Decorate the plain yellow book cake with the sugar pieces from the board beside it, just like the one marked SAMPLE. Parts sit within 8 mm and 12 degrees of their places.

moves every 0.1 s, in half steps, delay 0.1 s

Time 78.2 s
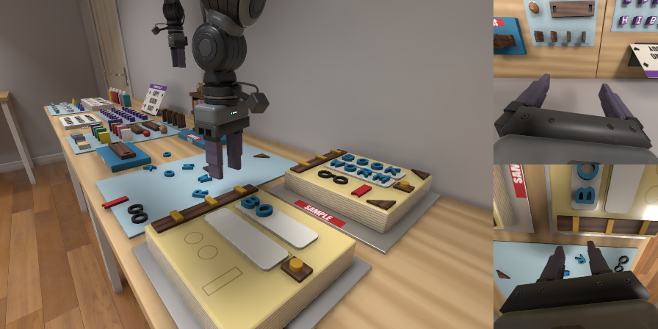C523 R490553368501600500445500416044e486435311 L427510557500600500450500587094e370391553

R432512601499474502500
R433514599499474502500
R432516601502472501500e549544608
R433516599502472501500e542542619
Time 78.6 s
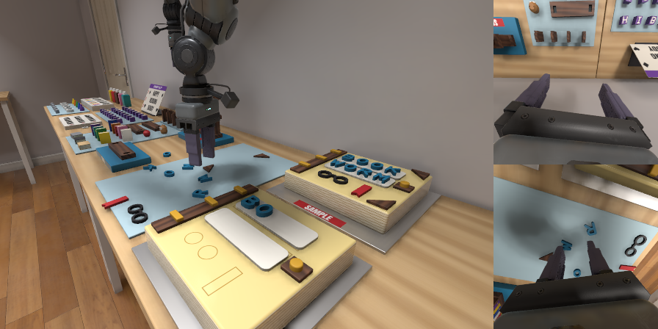C523 R476556387500600500461500408044e495442326 L427510557500600500450500587094e370391553

R434516600500472500500
R434518600500472500500
R433518599500474500500
R433516599500474500500e493542635
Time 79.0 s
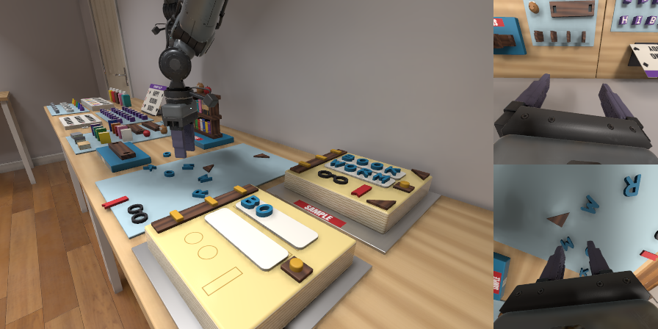C523 R461560409500600500482500402044e502452354 L427510557500600500450500587094e370391553

R432516601500472500500
R435516598500472500500
R439514591500476500500
R446510579500478500500
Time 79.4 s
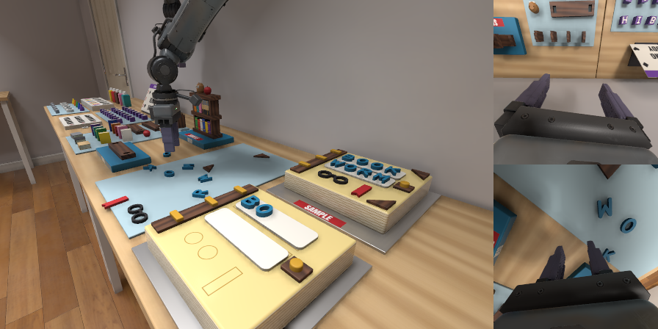C523 R445564433500600500504500400044e495463388 L427510557500600500450500587094e370391553

R463504558500484500500
R479502532500492500500
R492500514502496501500
hold
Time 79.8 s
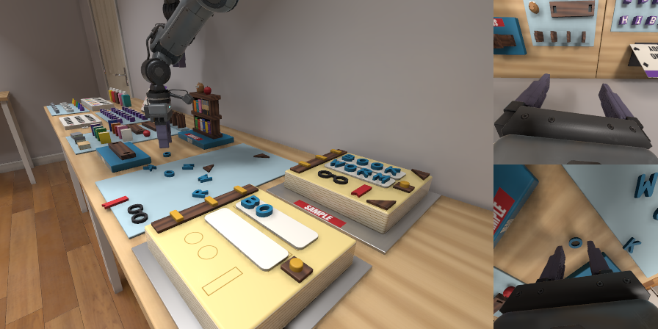C523 R439565441500600500513500401044e490465397 L427510557500600500450500587094e370391553

hold
hold
R501526498
R500548496500498500500e488516503
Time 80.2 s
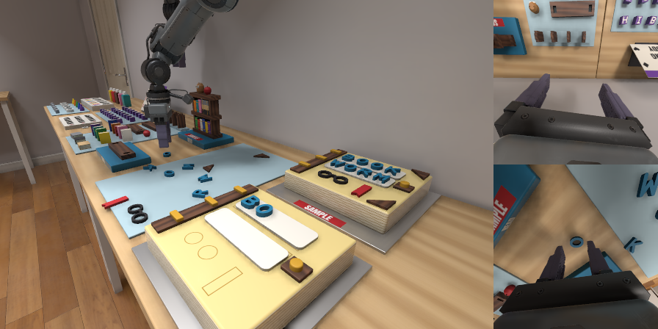C523 R439567442500600500513500401044e490466397 L427510557500600500450500587094e370391553

R497542497
R500524500500500500483
R502512501
hold
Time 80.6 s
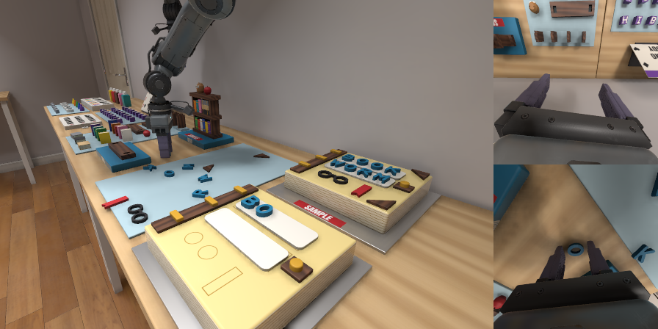C523 R439573441500600500514500401044e488468397 L427510557500600500450500587094e370391553

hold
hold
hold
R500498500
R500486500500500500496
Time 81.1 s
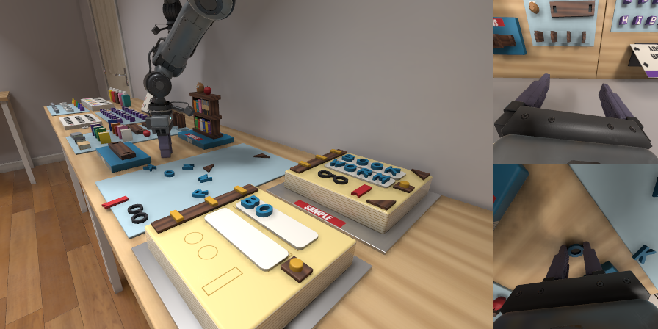C523 R439573441500600500514500401030e488468397 L427510557500600500450500587094e370391553

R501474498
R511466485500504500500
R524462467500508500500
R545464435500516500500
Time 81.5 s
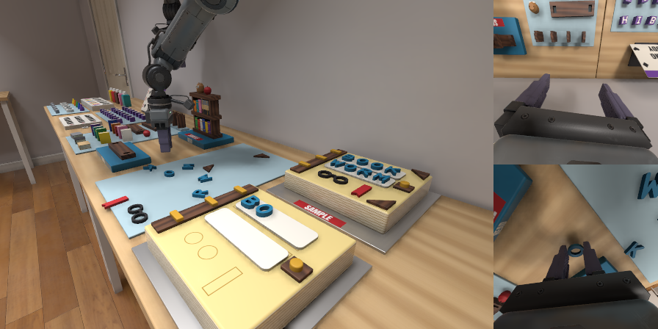C523 R441566438500600500511500401030e492465393 L427510557500600500450500587094e370391553

R564468408500524500500
R572474392500528500500
R572480392500528500500e530454368
R571484394498528499500
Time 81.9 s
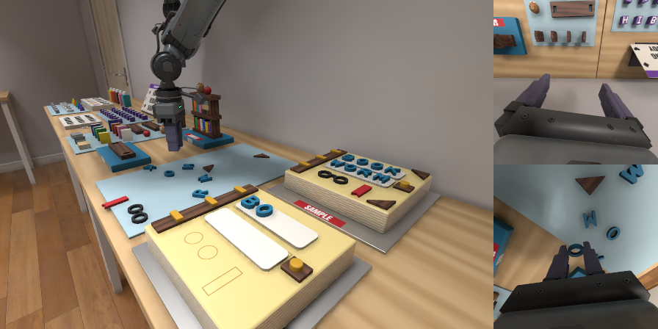C523 R456560416500600501491501400030e502456366 L427510557500600500450500587094e370392553

R574484396500528500500
R574486391499528502500
R574486391500528500500
R573488395500528500500e460448376
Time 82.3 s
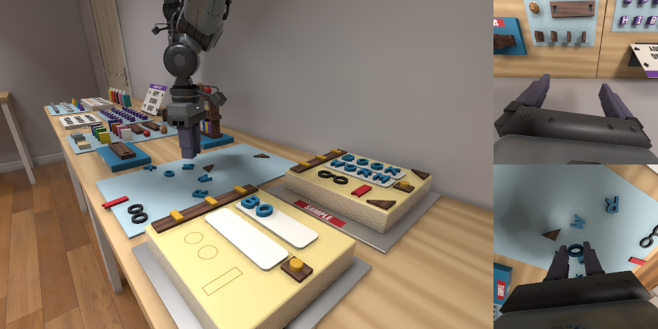C523 R473557392500600500469500405030e499445335 L427510557500600500450500587094e370392553

R573490393498528499500e454448389
R574490391498528499500e445456400
R572490390500528500500e439464413
R573490393500528500500e443466428
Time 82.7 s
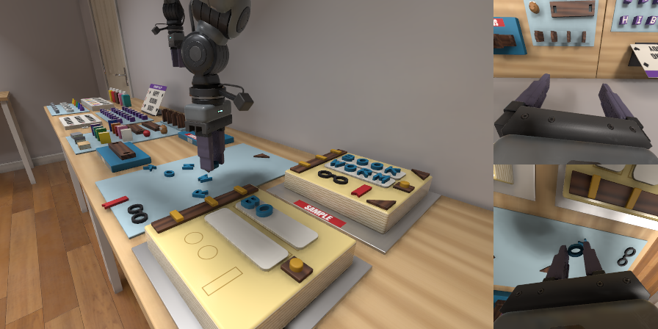C523 R487555371500600500452500412030e490437317 L427510557500600500450500587094e370391553

R573492393500528500500
R573494393500528500500
R573496393498528499500
R567498403498526499500
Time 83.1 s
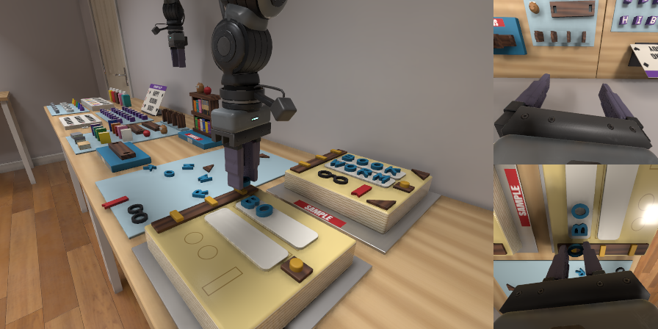C523 R504553348500600500434500425030e478431303 L427510557500600500450500587094e370391553

R556500416500522500500
R541502440500516500500
R526504463499510497500
R513502486
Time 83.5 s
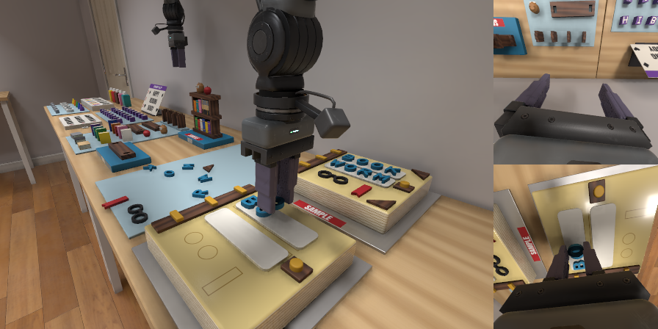C523 R515553331500600500424500435030e475430300 L427510557500600500450500587094e370391553

hold
hold
hold
R500518500499502502500
R500534500
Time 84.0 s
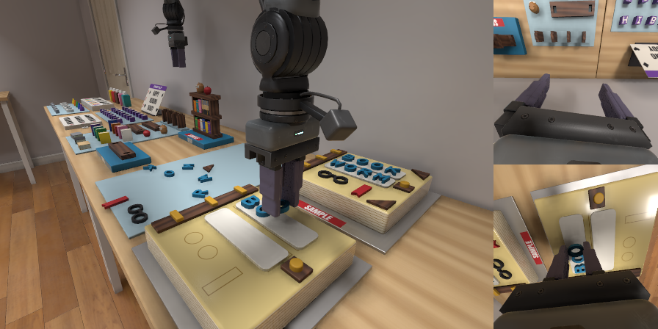C523 R516553330501600500423500436030e474430299 L427510557500600500450500587094e370391553

R497530501500502500500
R500518500501502498510
R500508500
hold
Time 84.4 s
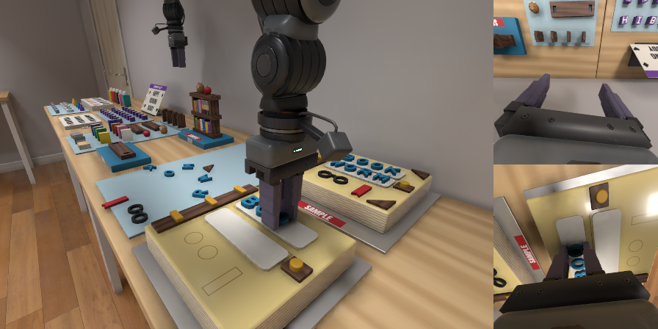C523 R516559330500600500422500437030e477432302 L427510557500600500450500587094e370391553

R500500500
hold
hold
R500498500
R500488500
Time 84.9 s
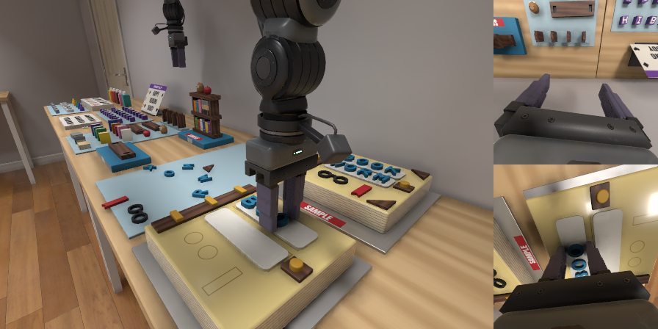C523 R516559331500600500422500437040e477432302 L427510557500600500450500587094e370391553

R497476501
R488470512500504500500
R474472528500512500504
R452480551500522500500
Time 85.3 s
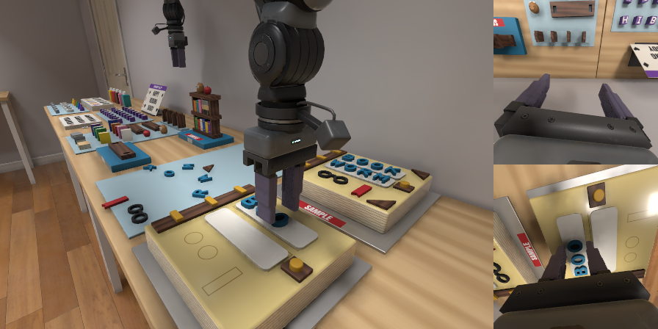C523 R515555332500600500421500438040e475430300 L427510557500600500450500587094e370391553

R432490568501530503500
R425500578501534503500
R422504579500534500500
R422508579500534500500e529510522
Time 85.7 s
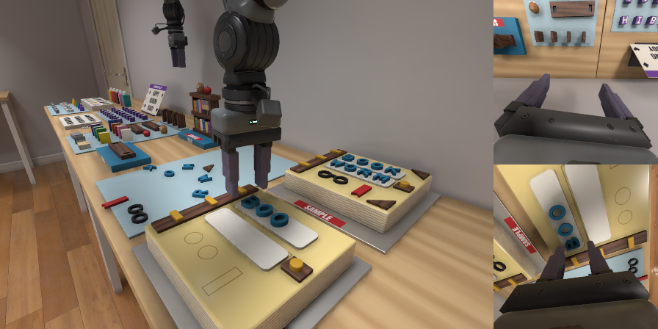C523 R501552345500600500410500456044e474430299 L427510557500600500450500587094e370391553

R423510577500534500500
R428510579500532500500
R423514577499534502500
R425514578500534500500
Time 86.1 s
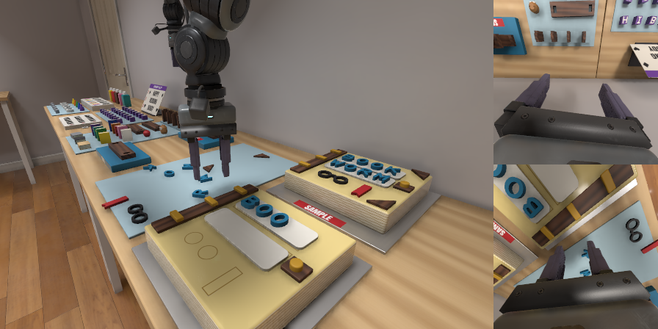C523 R482555365500600500401500483044e485436310 L427510557500600500450500587094e370391553

R425514578502534501500
R426516576502534501500e544550582
R426516576500534500500
R425516578500534500500
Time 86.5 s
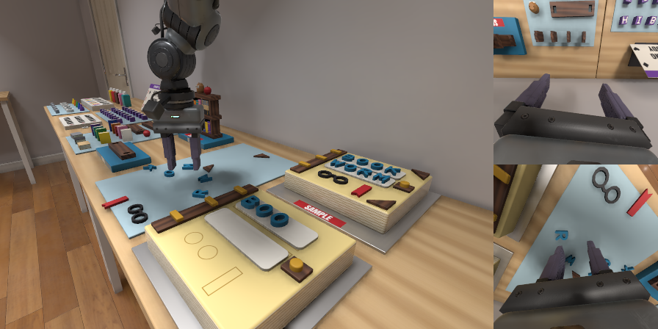C523 R467557379500600500400500506044e492444322 L427510557500600500450500587094e370391553

R423516577499534502500
R423516577500534500500e513570611
R426514576500532500500e501568613
R433512570500530500500e489562605
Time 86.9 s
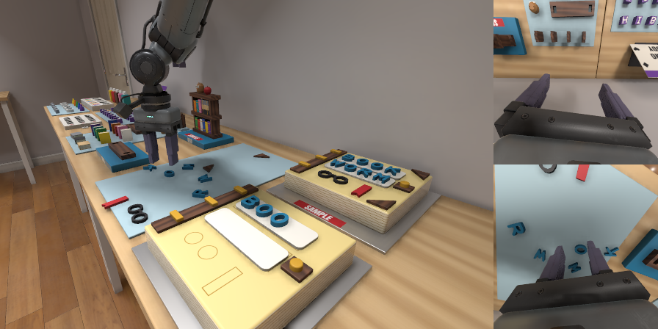C523 R450561396500600500405500531044e497459345 L427510557500600500450500587094e370391553

R441510561500528500500e481552588
R458506544500520500500
R475502526500512500500
R489500510500506500500
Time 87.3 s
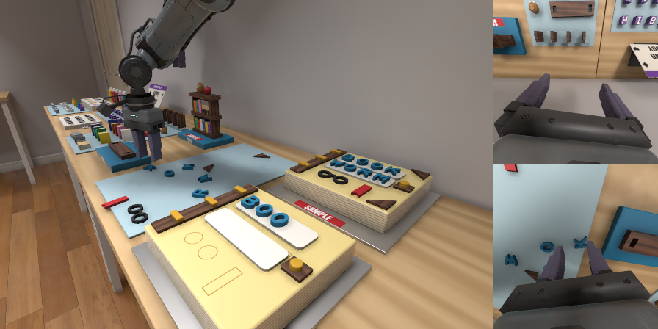C523 R437563410500600500413500549044e493471365 L427510557500600500450500587094e370391553

R497500501
hold
hold
R500524500
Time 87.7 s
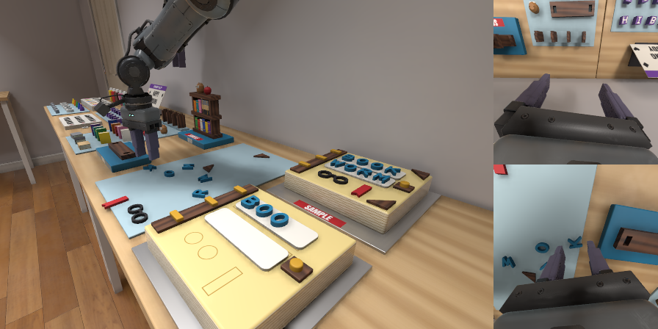C523 R436563411500600500414500551044e492472367 L427510557500600500450500587094e370391553

R503546499
R501542498
R502524501500500500483
R500510500
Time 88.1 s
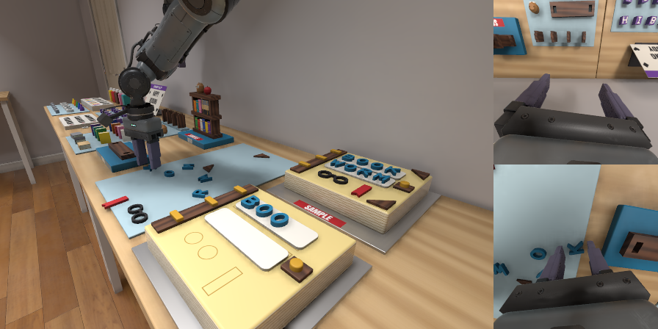C523 R436571411500600500414500551044e490475365 L427510557500600500450500587094e370391553

hold
hold
hold
hold
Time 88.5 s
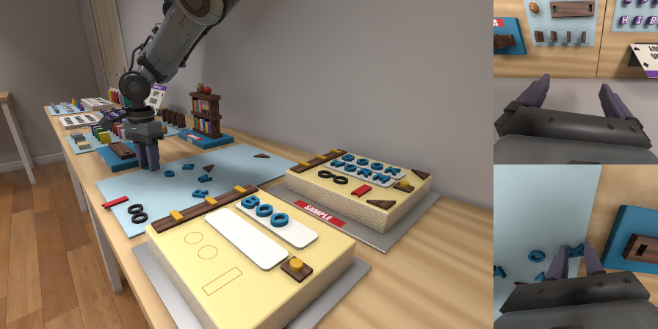C523 R436572411500600500414500551030e490475365 L427510557500600500450500587094e370391553

hold
R500488500500500500496
R503476499
R511468490500496500500e517478492
R523466473500490500500e522466475
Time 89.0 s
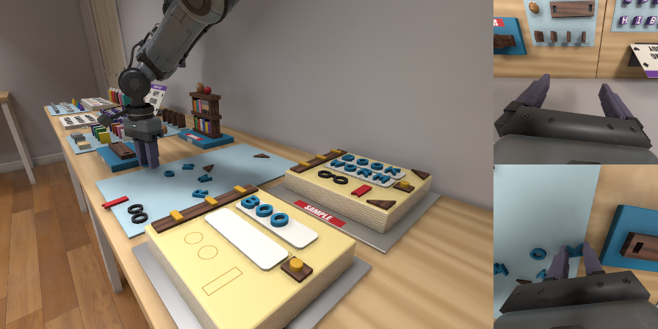C523 R436568410500600500414500551030e492472364 L427510557500600500450500587094e370391553

R546468453500482500500e528450440
R563470434500474500500e526436411
R572472425500470500500
R572476425499470502500
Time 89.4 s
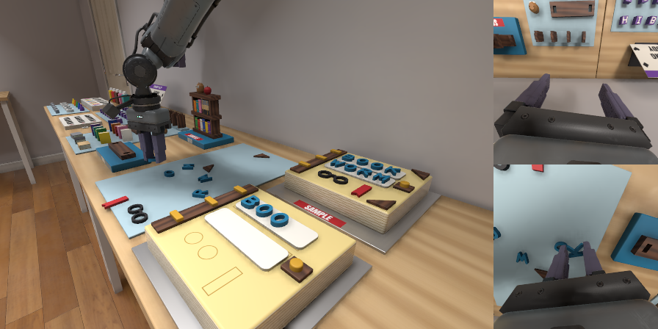C523 R448561399500600500407500537030e497459346 L427510557500600500450500587094e370392553

R572480425500470500500
R572484425500468500500
R573486423500468500500e468434406
R574486424500470500500
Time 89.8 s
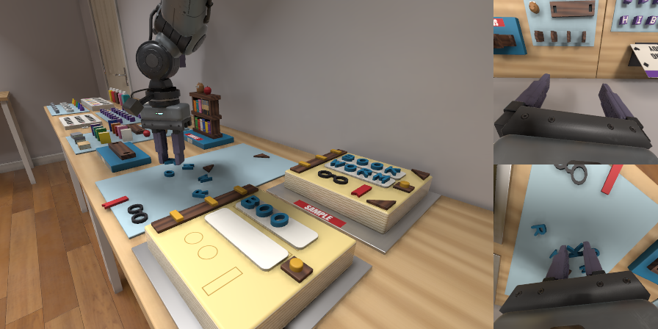C523 R462557384499600500401499517030e494448328 L427510557500600500450500587094e370392553

R574488424500470500500
R573490423501468498500
R573490423501468498500
R573492423498468499500
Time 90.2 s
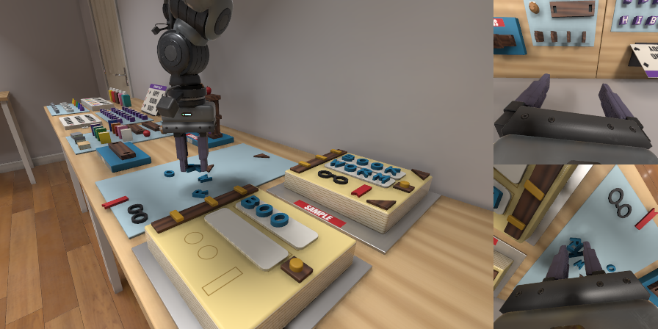C523 R478554368500600500400500494030e484436310 L427510557500600500450500587094e370391553

R574494426498468499500
R574494426500468500500
R575496422500468500500
R573498421500470500500
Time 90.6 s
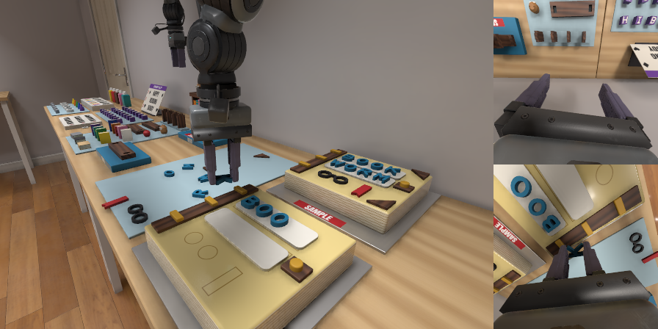C523 R497552349500600500406500467030e475430300 L427510557500600500450500587094e370391553

R574500424498470499500
R572500425498468499500
R567502432500472500500
R556504440501476498500
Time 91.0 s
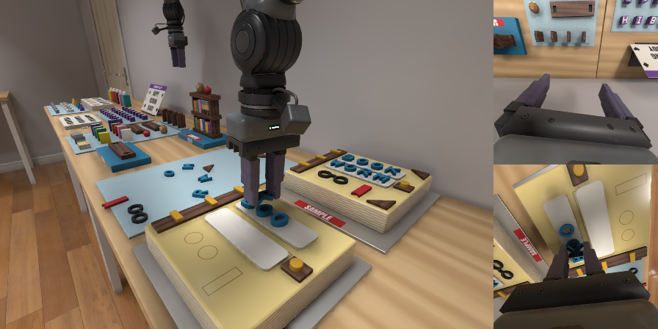C523 R513552332500600500416500446030e474429299 L427510557500600500450500587094e370391553

R541504459500482500500
R524504476500488500500
R513502491
hold
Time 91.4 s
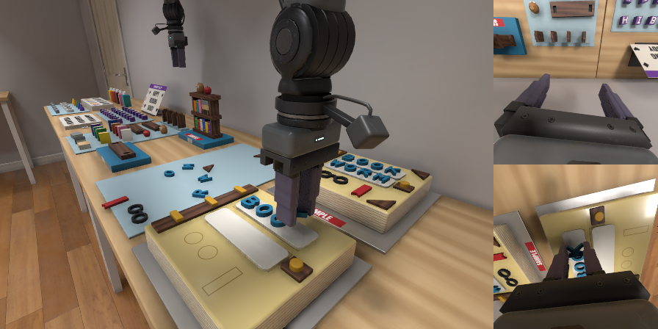C523 R521553325499600500423500437030e475430300 L427510557500600500450500587094e370391553

hold
R500500500
R500502500
R500516500
R500532500
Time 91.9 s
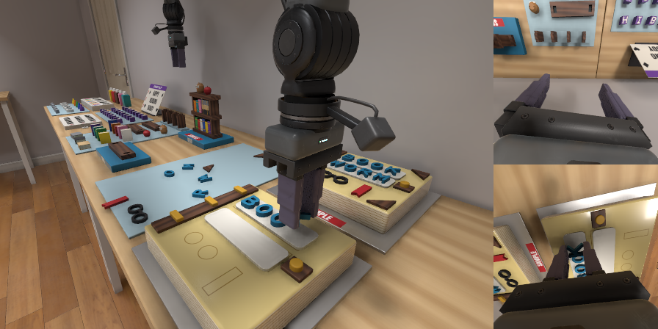C523 R521553324500600500423500436030e475430300 L427510557500600500450500587094e370391553

R497530501e519506515
R497518501500500500510
R502506501
hold
